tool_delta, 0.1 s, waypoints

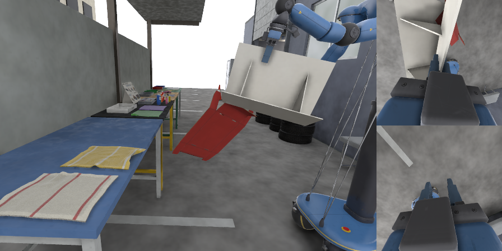R 670 206 1800, -14 98 14, 45 -6 89, 40. L 360 -64 988, -18 97 19, 33 -12 94, 7. Base. Camera 1232, 1 26 97, 100 -3 0

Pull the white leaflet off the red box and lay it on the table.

R499501499501500501500 L481501523506493485493 B500500500
